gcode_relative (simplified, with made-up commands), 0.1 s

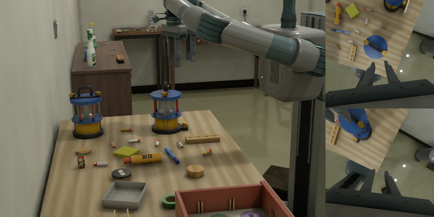R 383 -300 267, 0 0 -100, 16 -99 0, 35. L 513 -141 282, 0 0 -100, 30 -95 0, 35. Base. Camera 1109 1728 688, -26 -92 -30, -96 28 -3

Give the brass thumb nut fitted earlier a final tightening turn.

T2 G91 G1 X-21.1 Y18.2 Z2.9
